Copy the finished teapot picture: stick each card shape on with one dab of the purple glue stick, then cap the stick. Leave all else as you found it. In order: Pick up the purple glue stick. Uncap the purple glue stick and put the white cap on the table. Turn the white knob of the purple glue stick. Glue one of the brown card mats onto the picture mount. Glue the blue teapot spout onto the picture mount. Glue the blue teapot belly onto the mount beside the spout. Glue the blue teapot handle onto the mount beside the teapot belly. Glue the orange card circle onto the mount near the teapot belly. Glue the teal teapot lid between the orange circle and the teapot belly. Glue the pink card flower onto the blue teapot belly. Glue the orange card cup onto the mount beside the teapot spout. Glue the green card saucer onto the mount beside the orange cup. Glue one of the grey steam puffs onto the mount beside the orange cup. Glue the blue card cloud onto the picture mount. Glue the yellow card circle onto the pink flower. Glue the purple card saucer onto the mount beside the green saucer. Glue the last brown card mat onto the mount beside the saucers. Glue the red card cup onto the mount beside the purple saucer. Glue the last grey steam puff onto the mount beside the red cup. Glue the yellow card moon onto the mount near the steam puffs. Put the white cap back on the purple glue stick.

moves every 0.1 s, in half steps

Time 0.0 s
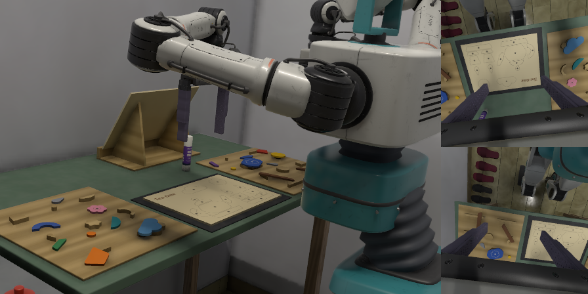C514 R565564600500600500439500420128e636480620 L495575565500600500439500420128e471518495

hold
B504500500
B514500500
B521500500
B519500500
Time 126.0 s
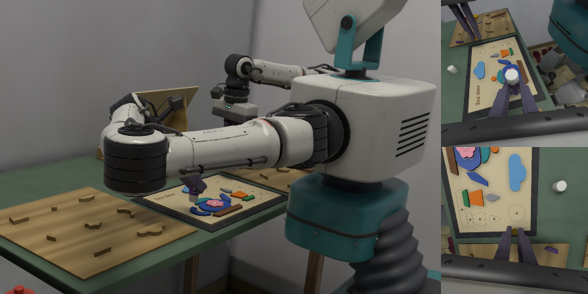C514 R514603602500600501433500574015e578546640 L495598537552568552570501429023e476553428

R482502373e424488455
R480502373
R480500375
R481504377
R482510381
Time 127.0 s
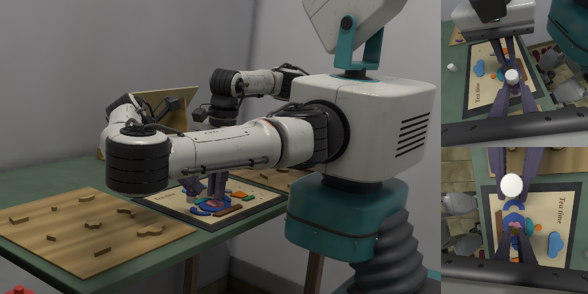C514 R506608551500600500433500574015e547545614 L494598536552568551570500429023e476553428

hold
R501510502
R503520501
R503520501
R501514502
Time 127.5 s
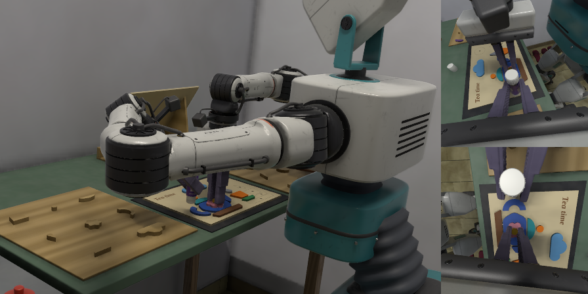C514 R507611552500600500433500574015e547547615 L494598536552568551570500429023e476553428

hold
hold
R500502500502500499510
R500500500
hold
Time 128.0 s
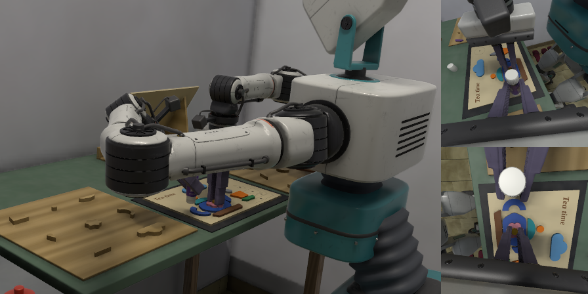C514 R507611552500600500433500574015e547547615 L494598536552568551570500429023e476553428

R500498500
R500496500
R500492500 L501500502
R500484500 L508500510
R500474506500504500500 L519502523e486494516
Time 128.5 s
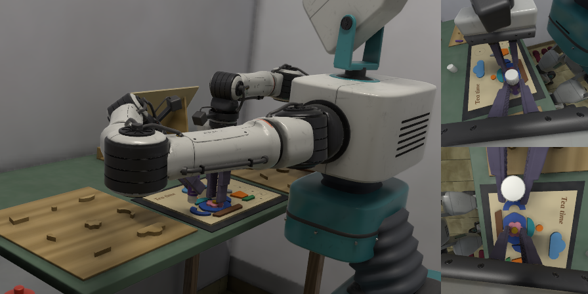C514 R507609552500600500433500574025e547546615 L496598537552568551570500429023e476553428

R498462535500522500500 L536502540
R496456565500542500500 L549500554
R497470592500556500500 L557502562
R497490610500564500500 L560502566500500500500
R497502616500566500500 L560502566
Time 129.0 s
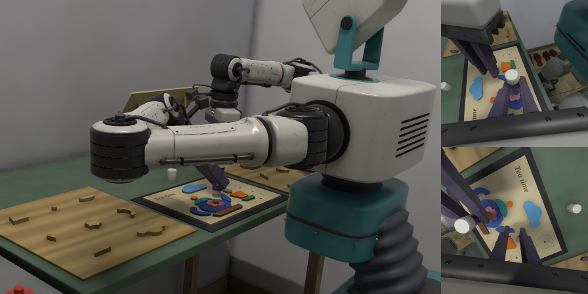C514 R506601575500600500474500597025e557542626 L510599553552569551570500429023e467553442

R497504616500566500500 L558502566
R497504614500566500500 L558502566e473492584
R495504615502566499500 L560502566
R495504617502566499500 L558500566
R495502617503564501500 L557500564
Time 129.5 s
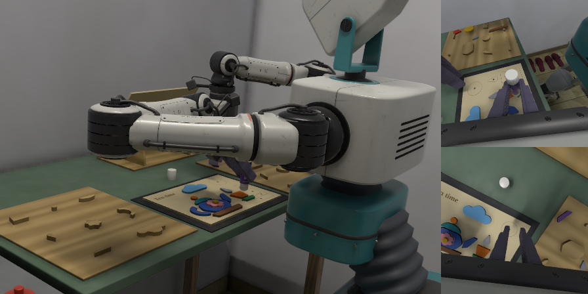C514 R505602607500600500538500593025e572544637 L527599572552569551570500429023e461552467

R497504616502564499500 L557502562
R497506614500564500500 L551502558
R497512610501562502500 L537502542
R497518599503558501500 L522500526
R497522569502544499500 L510500511
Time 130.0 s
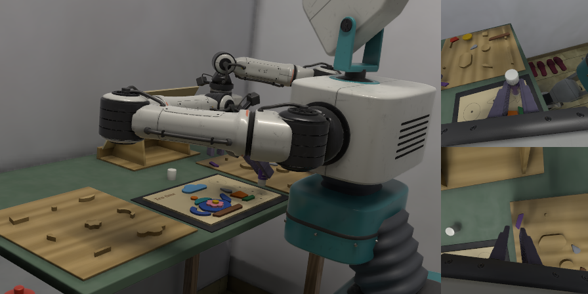C514 R505606636500600499583500556025e579546641 L538600583552569551570500429023e461551486

R497524537502526499500 L503500503
R497514516503512501500
hold
hold
R499500498
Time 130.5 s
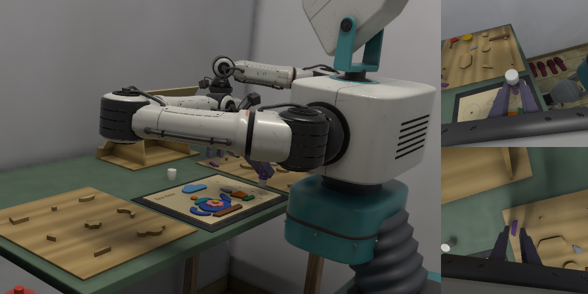C514 R504608640500600500587500549025e579547641 L538600584552569551570500429023e461551487

hold
hold
R500514500 L500518500
R500528500500498500500 L500536500
R498530501 L499532503
R500522500 L500520500
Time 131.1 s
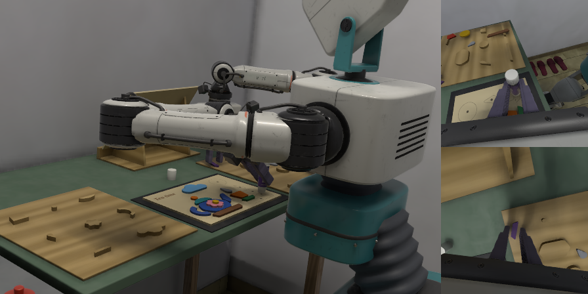C514 R504612640500600500587500550025e579549641 L538605584552569551570500429023e461554487

Re498498501 L500510500500500500500
R500502500
hold
hold
R501500502500500500484
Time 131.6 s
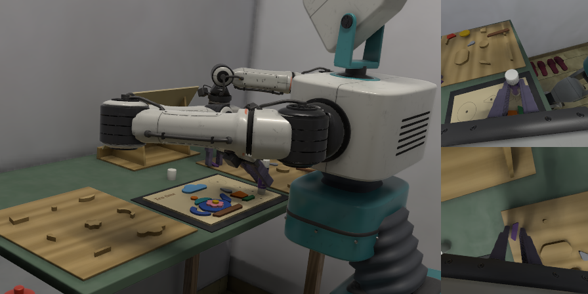C514 R504614640500600500587500550025e580549641 L538606584552568552570500429023e461554487

hold
R500500500
hold
hold
hold
R500498500 L500502500
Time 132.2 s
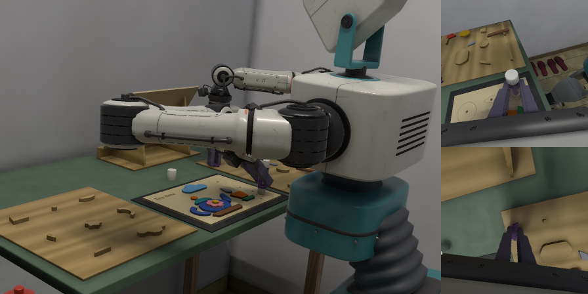C514 R504614640500600500587500550012e580549641 L538606584552568552570500429023e461554487

R500486500500500500496 L500494500
R502470495500494500500 L497482497
R515454471500466500500 L486462486
R532446442499434498500 L470454475
R548462417499412498500 L453470459
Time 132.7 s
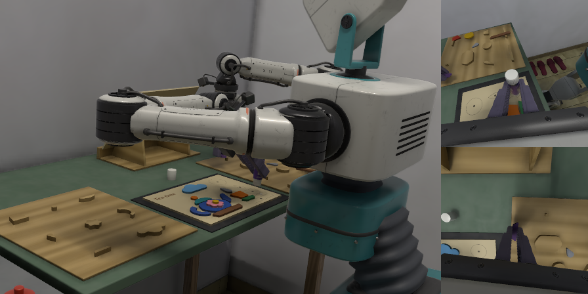C514 R509604631500600501564500577012e582545642 L533598580552568551570500429023e461551482

R557486399499402498500 L444490452
R560498391497400499500 L454500461
R562502390497398497500 L471502474
R564504390499398496500e500498500 L488500490
R562504390499400498500e487496494
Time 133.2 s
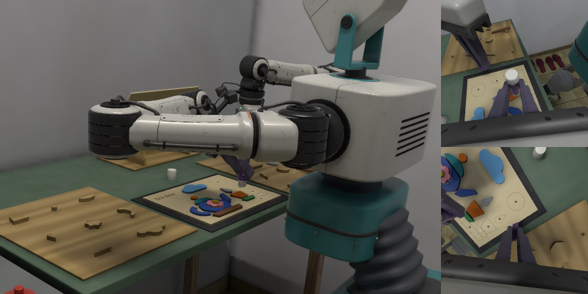C514 R526603601500600501473498596012e587545644 L524598572552568551570500429023e461552468

R559510393497402499500e480502492
R553516404497410497500
R537522431497432497500
R522526460497458499500
R508516482498480501500
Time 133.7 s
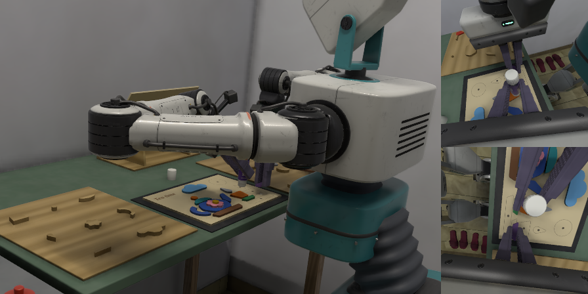C514 R536608582500600500421500561012e581547642 L524598572552568551570500429023e461552468

R502506495
hold
R500500500
R500502500
R500514500
R500528500499502498500
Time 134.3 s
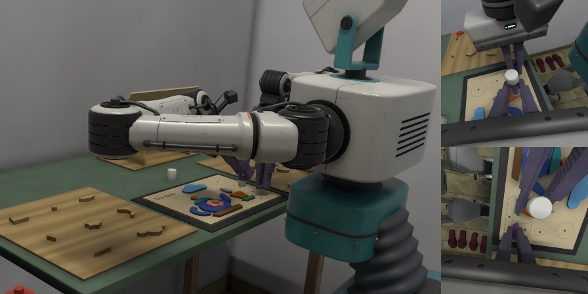C514 R536610582500600500420500560012e581548642 L524598572552568551570500429023e461552468

R500526500
R500518500
hold
hold
R500502500500500500540
R500500500502500499540
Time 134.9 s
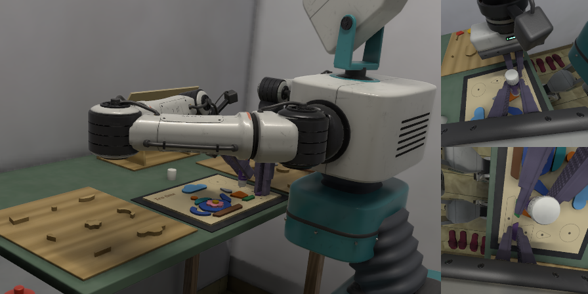C514 R536614582500600500421501561012e581550642 L524598572552568551570500429023e461552468

R500500500500500500540
R501498502500500500540
R501496502500500500540
R500492500501500502540
R500484500501500502540
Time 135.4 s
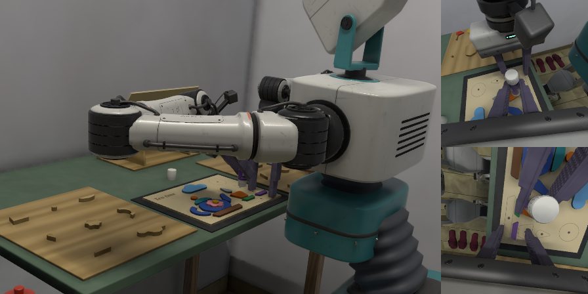C514 R536613582500600500421500561052e581550642 L524598572552568551570500429023e461552468

R503474503500500500540
R515462524499502498540 L511502502
R533454550499502496522 L525504506
R549466571496504495500 L544506510e500490534
R558488585496504495500 L554506514e499486543
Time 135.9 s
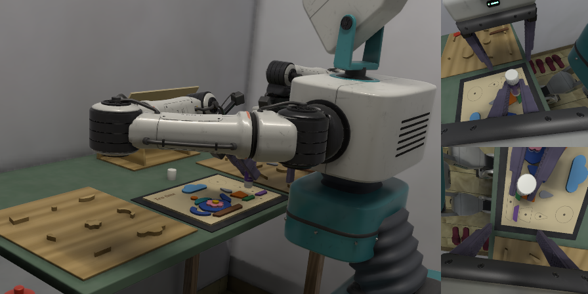C514 R541604590501600499422501562108e594546646 L528599573552569551570500429023e460552472

R565500591496504495500 L546506511
R565500591496504495500 L532504506
R563500592499504496500 L516500503
R561500593499504496500
R561500593498504494500
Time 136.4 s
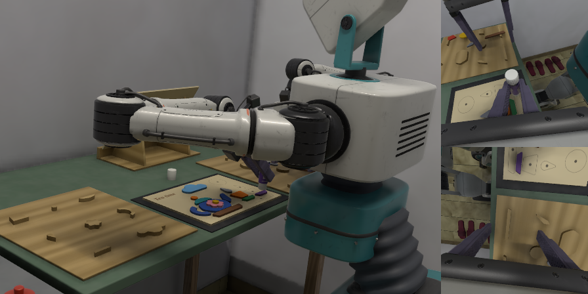C514 R561603617505600495425507565110e628549646 L537600575552568551570500429023e460550478

R562504590498504494500
R561510586498504494500
R555514580499504496500
R538518557501504496500
R522520532501502497500
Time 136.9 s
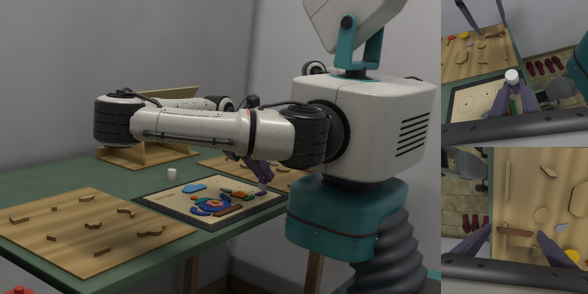C514 R576606639508599491428512568110e645550640 L537600575552568551570500429023e460550478

R509512514
R501504504
hold
hold
hold
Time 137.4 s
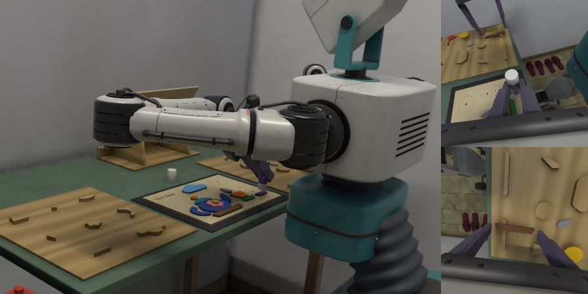C514 R578608641509599492428512568110e646550640 L537600575552568551570500429022e460550478

hold
R502512499 L500518500
R504524499501500497500 L500536500
R502524499 L500534500
R500516500 L500520500
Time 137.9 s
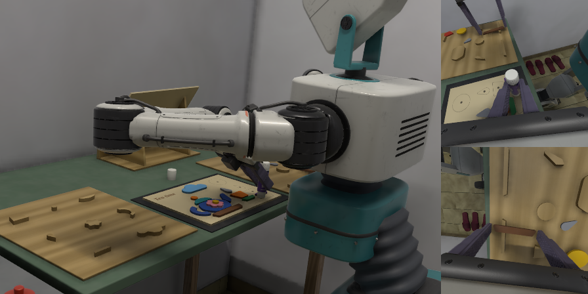C514 R578612641510599492428512568110e646550640 L537606575552568551570500429022e460553478

R502508499 L500510500
hold
R502502499500500500500
hold
hold
R500500500
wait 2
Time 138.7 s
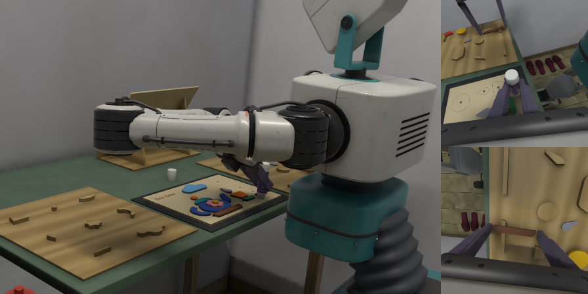C514 R578612641509599493428512568110e647550639 L537606575552568552570500429022e460554478

R500500500500500500489
hold
hold
hold
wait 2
R500492500500500500494 L499498498
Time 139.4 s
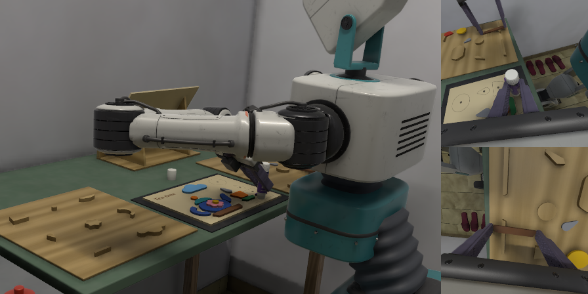C514 R578612641509599493428512568103e647550639 L537606575552568552570500429022e460554478

R500480500 L499488498
R490464484502510499500 L488470491
R475448460504532499500 L468456476
R457452433506548500500e456486520 L446460456e500488466
R442476410506556500500e437486525 L428480443e511498402
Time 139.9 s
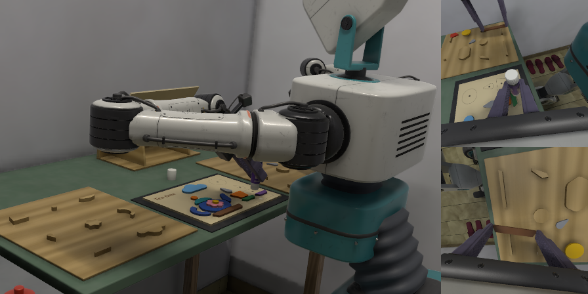C514 R574603635508599494440510579103e641549642 L532599571552569551570500429022e460551469

R435496398506562500500 L420496438e518504396
R433504392505564502500 L420502438
R434504394505564502500 L435504449
R434502394505564502500 L456502467
R434504394505564502500e372480499 L476502481
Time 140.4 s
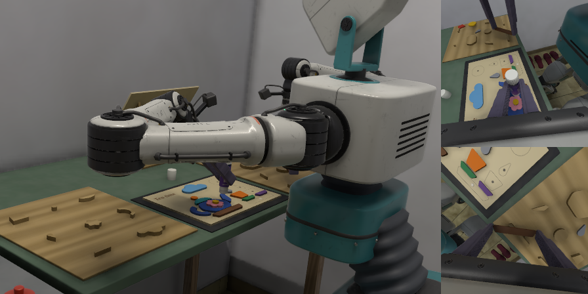C514 R554602603505600497500503600103e612546648 L512598555552568551570500429022e465553446

R432506395504564505500
R435510398504564505500
R437516404502562506500
R449520423501550504500
R467524450501534504500
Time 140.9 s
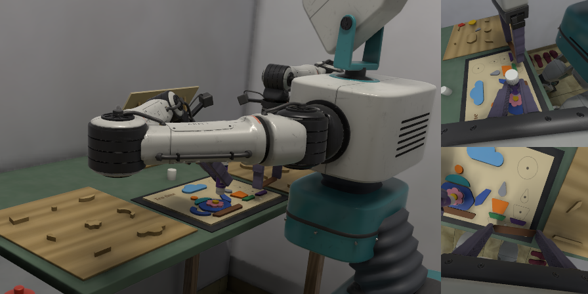C514 R538606577502600500553499585103e577542640 L510598554552569551570500429022e466552445

R483522476499520503500
R495510491499508503500
hold
hold
R499500503
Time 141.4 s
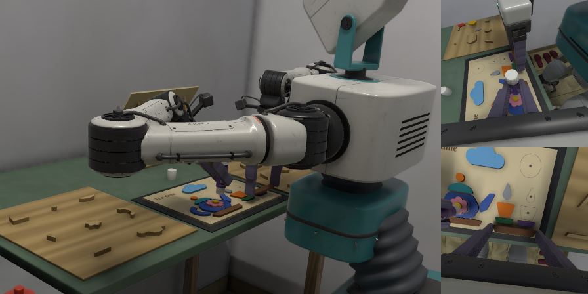C514 R535608573500600500561500579103e574543638 L511598555552569551570500429022e466552445

R501508502
R502522499
R501528497
R499524498
R500514500
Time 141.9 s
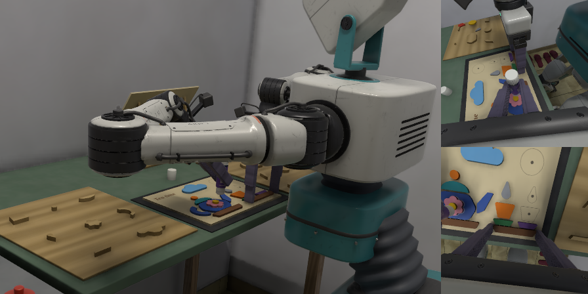C514 R536613573500600500561500579103e573546638 L511598555552569551570500429022e466552445

hold
R500504500
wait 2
R500502500499500498510
R500500500499500498507
hold
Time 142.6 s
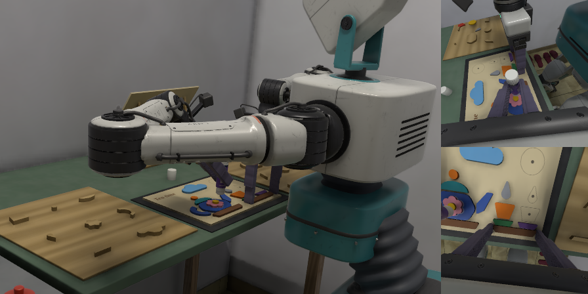C514 R536614573501600500561500579108e573546638 L511598555552569551570500429022e466552445

hold
R500496500
R500490500
R500474500
R500462500e505472502
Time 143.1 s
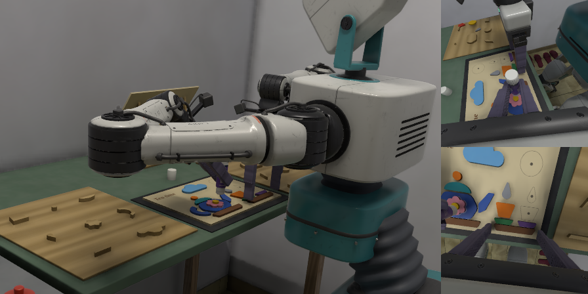C514 R536610573501600500561500579110e573545638 L511598555552568551570500429022e466552445

R500472500
hold
hold
hold
R500498519500490500460 L507502512
R503494544500478500460 L519502529
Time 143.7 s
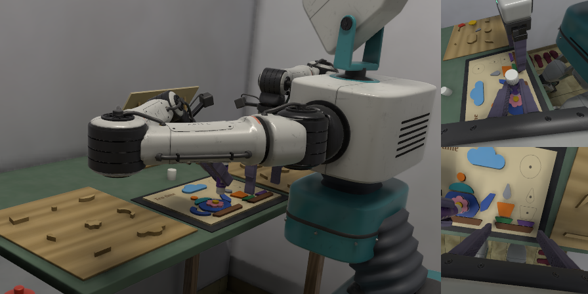C514 R536607575501600500558500581110e575542639 L511598555552568551570500429022e465552447

R504490575498462501460 L534502554
R507488602498446501460 L545504571
R509492618500436500475 L551504582
R508494623502432499500 L553504583
R506496623502432499500 L553504581e495488604
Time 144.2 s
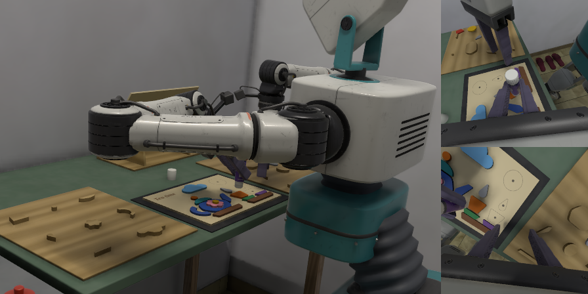C514 R538604603501600499511500599062e598545647 L524599575552569551570500428022e460552471

R506498623501432502500 L549502576e501484596
R507498625501432502500e563504505 L535502555
R507498625502432499500 L520502533
R506498623502430499500 L508500516
R506500623502430499500
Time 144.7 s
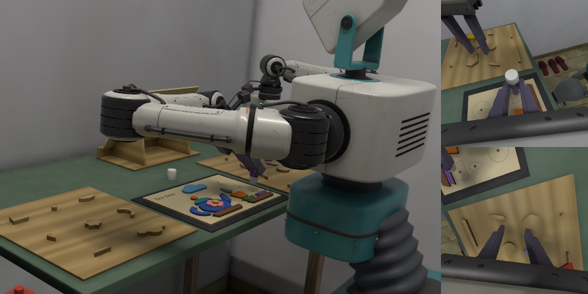C514 R540604638501600499449501586049e614547648 L532600588552569551570500429022e461550488

R505498626503432501500
R504498624503432501500
R504498624503432501500
R504500622502432499500
R505506619502434499500
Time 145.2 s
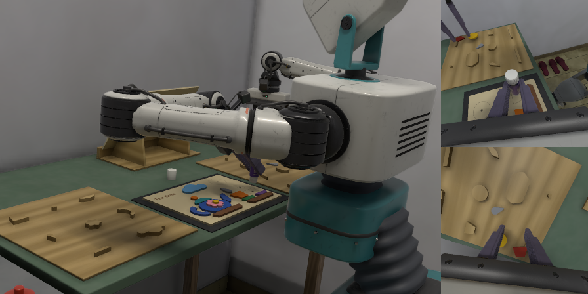C514 R543604672500600499408501538049e612548648 L532600588552569551570500429022e461550487

R503514607503438501500
R502522576503454501500
R499522543504472501500
R496514518504486501500
hold
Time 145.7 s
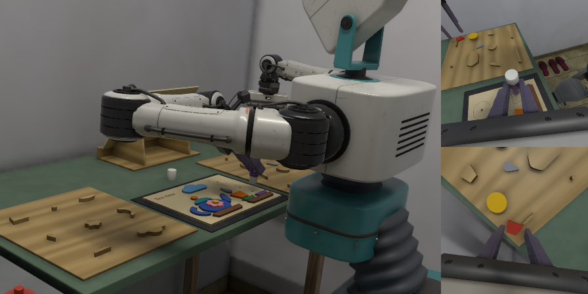C514 R544608690500600500400500502049e605549648 L532600588552569551570500429022e461550487

hold
hold
R498500501500500500500
hold
R499508498 L502510499
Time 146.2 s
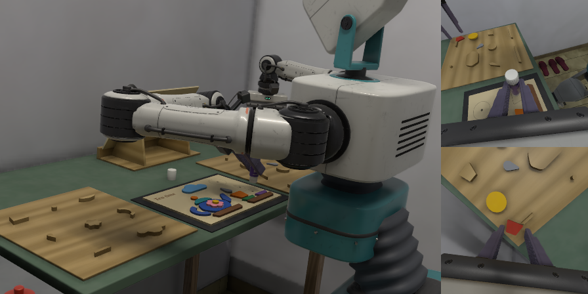C514 R544608690500600500400500502049e605549648 L532600588552568551570500429022e461550487

R500522500 L502528499
R501528502 L500534500
R500524500 L498526501
R500514500 L500514500
hold
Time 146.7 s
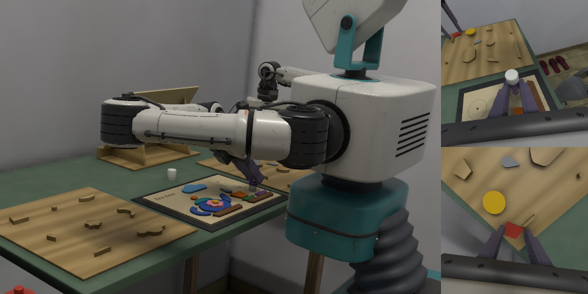C514 R544614690500600500400500502049e605551648 L532606588552568551570500429022e461553488

R500502500
hold
hold
R500500500500500500489
hold
hold
